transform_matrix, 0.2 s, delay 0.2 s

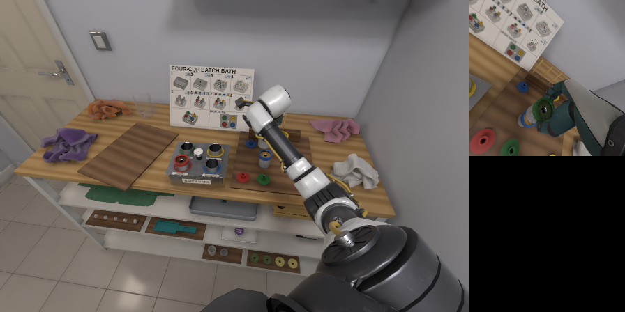R 495 -533 184, 0 0 -100, 67 -74 0, 46, tips 15 15 125, 24 77 126, 6 77 125, -10 41 57, -22 41 52. Base. Head -37 45. Camera 57 -55 695, 57 -43 -71, -60 -80 0
matrix: 0.738 0.675 0.002 0.495 0.675 -0.738 0.003 -0.533 0.004 -0.001 -1.000 0.184; gripper: 0.046; thumb: 0.015 0.015 0.125; index: 0.024 0.077 0.126; middle: 0.006 0.077 0.125; ring: -0.010 0.041 0.057; little: -0.022 0.041 0.052
base: 0.000 0.000 0.000
head: -0.648 0.779

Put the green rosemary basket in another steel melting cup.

matrix: 0.664 0.748 0.000 0.564 0.748 -0.664 0.004 -0.453 0.003 -0.003 -1.000 0.192; gripper: 0.031; thumb: 0.016 0.034 0.122; index: 0.023 0.068 0.124; middle: 0.006 0.067 0.124; ring: -0.010 0.042 0.056; little: -0.021 0.041 0.051
